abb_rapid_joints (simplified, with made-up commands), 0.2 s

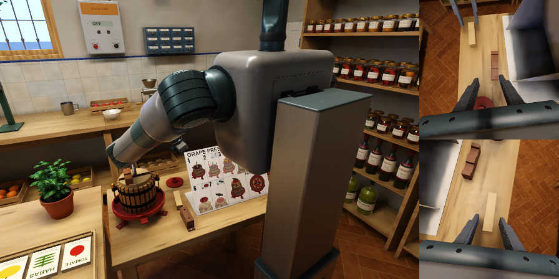R joints 51 45 -74 68 -90 59 -69, 639 -334 821, 4 36 -93, 99 -12 0, 54. L joints 52 15 -71 77 -108 68 -43, 610 -61 886, -5 -46 -89, -100 9 1, 54. Torso joints 882. Base. Camera -385 484 1528, 76 -51 -40, -56 -83 -1
T_ROB_R: MoveAbsJ [50.6,45.1,-73.5,68.4,-90.0,59.4,-69.4], v10, fine, tool0;
T_ROB_R: g_MoveTo 54.2;
T_ROB_L: MoveAbsJ [52.4,15.3,-71.2,77.0,-108.2,67.6,-43.1], v10, fine, tool0;
T_ROB_L: g_MoveTo 54.2;
Set_torso [882.1];
Set_base [0.0,0.0,0.0];

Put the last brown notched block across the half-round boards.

T_ROB_L: MoveAbsJ [48.9,10.6,-71.9,68.4,-105.1,63.1,-56.4], v300, fine, tool0;
Set_base [0.1,0.0,0.0];
